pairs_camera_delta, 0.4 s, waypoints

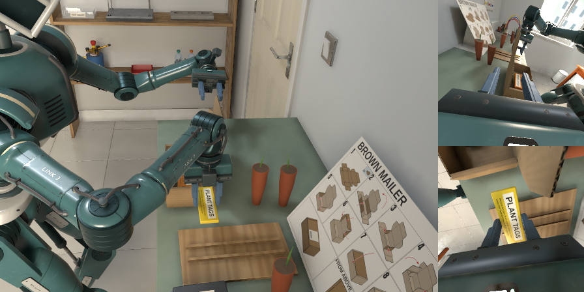R -30 133 970, -3 84 55, 99 -5 14, 43. L -23 -158 1255, 12 70 -71, -98 -3 -19, 46. Base. Camera 1609, 5 -83 -55

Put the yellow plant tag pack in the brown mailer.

R: position x=-50 y=-50 z=+72 rotation rx=+0.4 ry=-2.8 rz=-1.0 grip=-10 | L: position x=-1 y=+0 z=+1 rotation rx=+0.4 ry=-0.3 rz=+0.0 | base forward=+0 left=+0 turn_left=+0.0
